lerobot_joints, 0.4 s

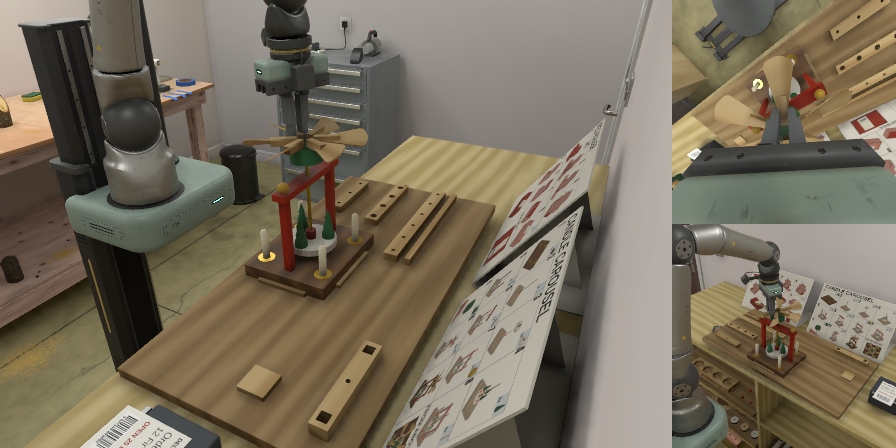R joints 27 4 27 110 -2 64 -150, 455 -7 1113, 4 0 -100, 48 88 2, 10. Torso joints 518. Base. Camera 903 -687 1381, -42 77 -48, 88 48 -1
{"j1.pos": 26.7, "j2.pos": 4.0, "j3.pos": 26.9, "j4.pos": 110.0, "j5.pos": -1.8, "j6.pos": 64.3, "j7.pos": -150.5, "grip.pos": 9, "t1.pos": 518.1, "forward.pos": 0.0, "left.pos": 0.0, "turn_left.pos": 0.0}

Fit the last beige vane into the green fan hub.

{"j1.pos": 26.6, "j2.pos": 3.0, "j3.pos": 26.9, "j4.pos": 112.8, "j5.pos": -1.7, "j6.pos": 60.6, "j7.pos": -150.4, "grip.pos": 0, "t1.pos": 517.7, "forward.pos": 0.0, "left.pos": 0.2, "turn_left.pos": 0.0}
